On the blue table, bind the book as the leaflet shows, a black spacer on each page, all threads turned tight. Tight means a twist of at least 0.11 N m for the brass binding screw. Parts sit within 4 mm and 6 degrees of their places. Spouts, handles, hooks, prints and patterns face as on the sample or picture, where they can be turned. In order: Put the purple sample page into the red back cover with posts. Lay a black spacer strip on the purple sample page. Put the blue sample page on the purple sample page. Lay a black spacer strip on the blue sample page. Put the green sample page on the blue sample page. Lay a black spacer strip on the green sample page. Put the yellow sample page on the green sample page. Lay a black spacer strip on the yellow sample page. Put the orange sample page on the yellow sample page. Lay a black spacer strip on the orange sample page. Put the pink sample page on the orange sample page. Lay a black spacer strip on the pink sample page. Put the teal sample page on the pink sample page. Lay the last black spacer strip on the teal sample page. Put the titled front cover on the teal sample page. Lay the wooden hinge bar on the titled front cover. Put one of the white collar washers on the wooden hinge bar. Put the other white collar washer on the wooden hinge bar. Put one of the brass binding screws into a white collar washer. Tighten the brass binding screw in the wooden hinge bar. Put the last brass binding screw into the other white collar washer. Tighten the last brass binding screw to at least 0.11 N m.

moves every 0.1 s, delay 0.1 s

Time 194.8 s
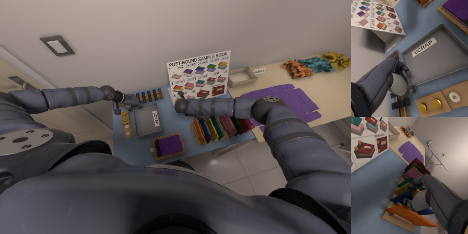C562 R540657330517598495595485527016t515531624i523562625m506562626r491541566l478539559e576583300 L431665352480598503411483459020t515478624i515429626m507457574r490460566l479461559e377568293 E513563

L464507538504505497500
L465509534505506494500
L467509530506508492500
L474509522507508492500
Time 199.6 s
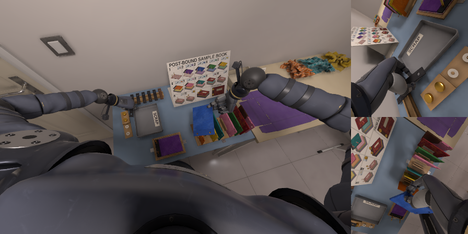C562 R543623329420560497559580508000t516540624i525554625m509555625r490540562l480538555e623565274 L428667347487596524401489488010t515471624i516436625m507456567r490458559l478460554e375568287 E513563

R494496496506501527500e514513468 L525497454
R492497495507501527500e510514471 L524496453
R490500495508502527500 L523495452499498498500
R487504493508504527500 L521493453498496497500
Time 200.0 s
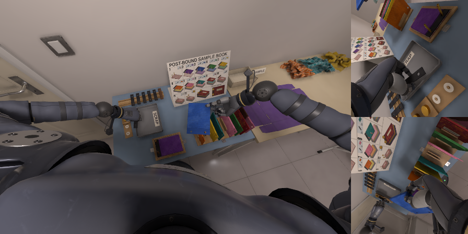C562 R539620327403524502524596516000t516540624i525554625m509555625r490540562l480538555e629571260 L439665328487596524401489489010t515471624i516436625m507456567r490458559l478460553e372564283 E513563

R482509490509506526500 L518492453497494496500
R476513487509509524500 L516490453497492494500
R470519482508513522500 L514489455497491493500
R464524477506517520500 L511489458497491494500
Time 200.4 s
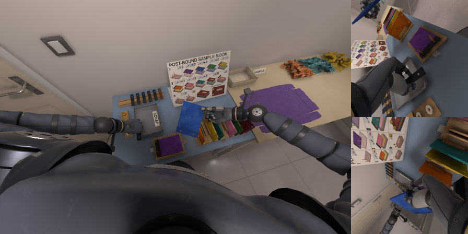C562 R531623323402486513490596528000t516540624i525554625m509555625r490540562l480538555e628583249 L447662307492598519402496480010t515471624i516436625m507456567r490458559l478460553e369562277 E513563

R461527472502522515500 L507493466498494496500
R461526470499524510500 L504497476499498498500
R466522470496524506500e487516502 L502500488
R473520473493522503500e486516506
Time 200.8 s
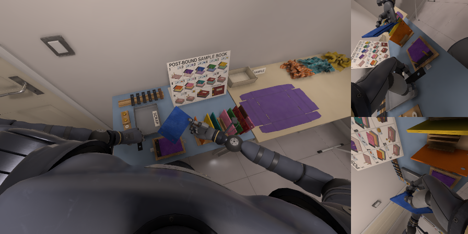C562 R516633313415467542482592535000t516540624i525554625m509555625r490540562l480538555e621598239 L450659294496599517404500474010t515471624i516436625m507456567r490458559l478460553e368560274 E513563

R479521473490522498500e482519503
R482519470488523496500e476525498 L500500500
R485517468486523494500e472528491
R489516469484522492500
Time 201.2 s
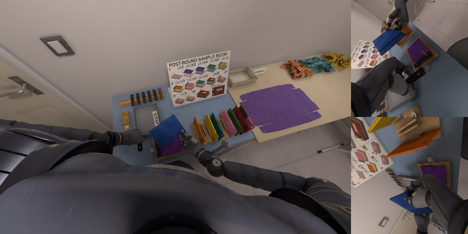C562 R508642301434478572495597524000t516540624i525554625m509555625r490540562l480538555e613607239 L450659294496599516404500474010t515471624i516436625m507456567r490458559l478460553e368560273 E513563

R494514472484521491500
R498514475484520491500
R499512481486518492500
R500510488489514493500
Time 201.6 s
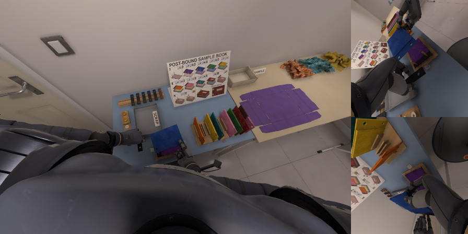C562 R506650290457505590512599500000t516540624i525554625m509555625r490540562l480538555e600618233 L450659294496599516404500474010t515471624i516436625m507456567r490458559l478460553e368560273 E513563

R501507495493509495500
R501504499
R501501501
hold
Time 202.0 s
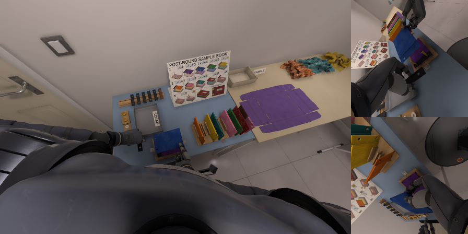C562 R507653288467515593517598490000t516540624i525554625m509555625r490540562l480538555e591623230 L451659294496599516404500474010t515471624i516436625m507456567r490458559l478460553e368560273 E513563

hold
hold
R500508500501498502500
R500516500502497504500e509496502
R501518499502497503500
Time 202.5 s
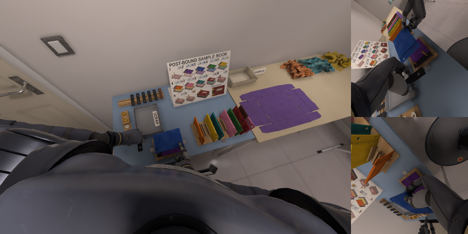C562 R507654288466514593516598491000t516540624i525554625m509555625r490540562l480538555e592622230 L451659294496599516404500474010t515471624i516436625m507456567r490458559l478460553e368560273 E513563

R501515499502498502500
R501512499
R500509500500499501500
R500505500
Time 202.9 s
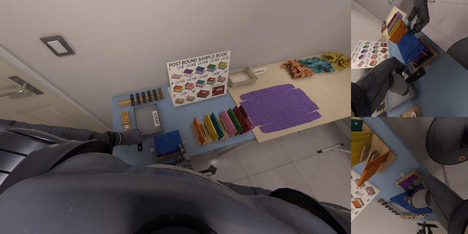C562 R507660287463510592513599494000t516540624i525554625m509555625r490540562l480538555e594621229 L450659294496599516404500474010t515471624i516436625m507456567r490458559l478460553e368560273 E513563

hold
hold
R500500500
hold
R499501500
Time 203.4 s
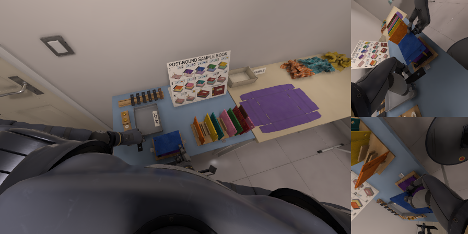C562 R507662288462510592512599494000t516540624i525554625m509555625r490540562l480538555e594621229 L450659294496599516404500474010t515471624i516436625m507456567r490458559l478460553e368560273 E513563

R499503500500500499500
R500504500
R500503500
R501502500
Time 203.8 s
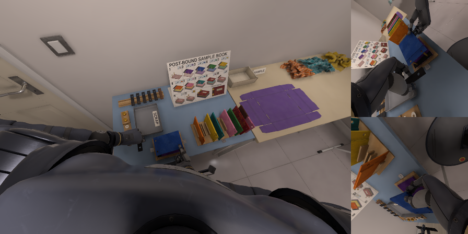C562 R507663288463511592513599494000t516540624i525554625m509555625r490540562l480538555e594621229 L450659294496599516404500474010t515471624i516436625m507456567r490458559l478460553e368560273 E513563

R502503501
R501508501499500498500
R499512501499500496500
R498514500498500495500
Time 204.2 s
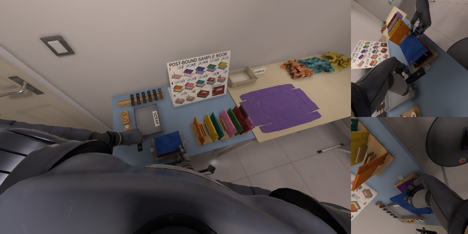C562 R507666288463512592515599493000t516540624i525554625m509555625r490540562l480538555e593621229 L450659294496599516404500474010t515471624i516436625m507456567r490458559l478460553e368560273 E513563

R498513500498500495500
R499508500
R500503500499500499500e498501504
Re499500504
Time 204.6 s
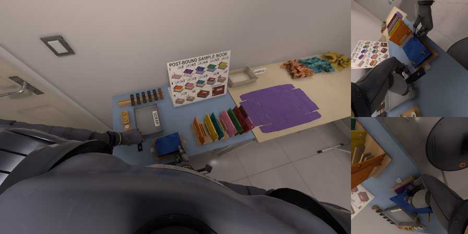C562 R506670288464516592520598491000t516540624i525554625m509555625r490540562l480538555e591623230 L451659294496599516404500474010t515471624i516436625m507456567r490458559l478460553e368560273 E513563

hold
R500500500t502524489i497488495m497488494l499500500
Rt501508497i499496498m499496498l499500500
Rt500499500i500501500m500501500l501500500
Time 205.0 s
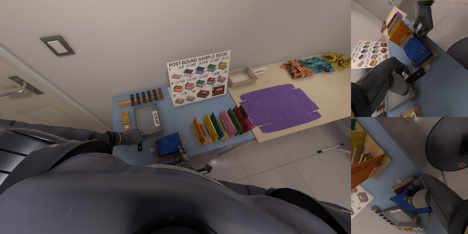C562 R506670288464516592521597491000t516539624i525554625m510555625r490540562l479538555e590623231 L450659294496599516404500474010t515471624i516436625m507456567r490458559l478460553e368560273 E513563

Rt500498500i500503500m500502500l501500500
Rt500498500i500503500m500503500
Rt500497500i500504500m500504500
Rt499494500i499506500m499507500r500500502l500500502
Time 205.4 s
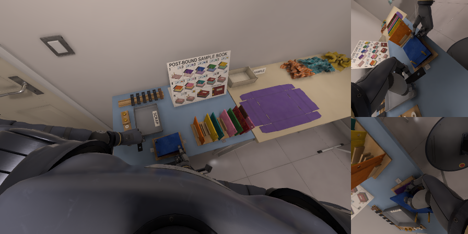C562 R506670288464516592520597491006t516536624i525558625m510558626r490540562l479538555e590623231 L450659294496599516404500474010t515471624i516436625m507456567r490458559l478460553e368560273 E513563

Rt499495500i499504500m498504500l500501503
Rt499497500r500500502
Rr500500502l500501503
R501500500m499502500r500500502
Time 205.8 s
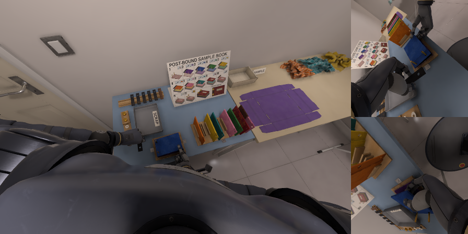C562 R506670288464516592521597491015t515531624i524562625m508561625r490540564l479539558e591623231 L450659294496599516404500474010t515471624i516436625m507456567r490458559l478460553e368560273 E513563

R509500499m498502500r500500502
R518501499
R522501499m498502501
R523499498
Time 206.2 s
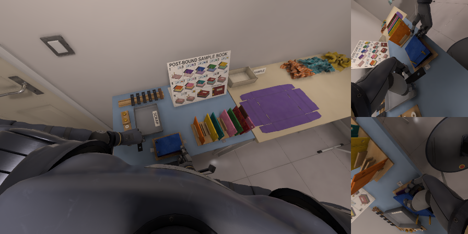C562 R511670288464517592521597490016t515531625i524562625m506562625r490540566l478539559e594621230 L451659294496599516404500474010t515471624i516436625m507456567r490458559l478460553e368560273 E513563

R520494496m500501500e518489497
R516489494501500500500m501499500e516490497
R510486494503499501500e513491495
R504486496506498504500m501499500e512492494
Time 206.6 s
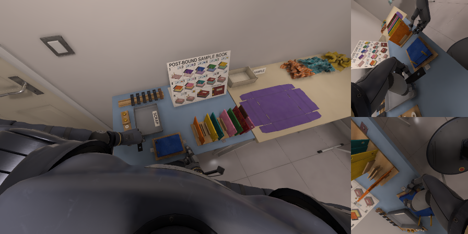C562 R519667286463516592520598492017t515531625i524562625m506563626r490540566l478539559e602617228 L450659294496599516404500474010t515471624i516436625m507456567r490458559l478460553e368560273 E513563

R498483502511495509500
R493480508515491513500 L502499500
R489477512516486515500 L510494498
R487475515515483515500 L520489497
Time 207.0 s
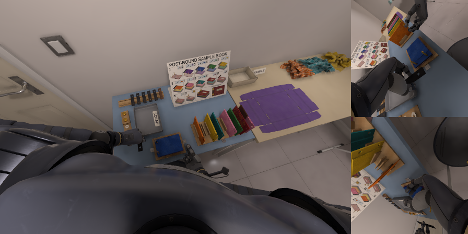C562 R517659288454494588506599510016t515531625i524562625m506562626r490540566l478539559e607613227 L451659294496599517404500474010t515471624i516436625m507456567r490458559l478460553e368560273 E513563

R487473518513480514500 L528488495
R489474521511477511500 L533489494
R493475525508475507500e519479528 L535492494
R497476530505474503500 L535496494
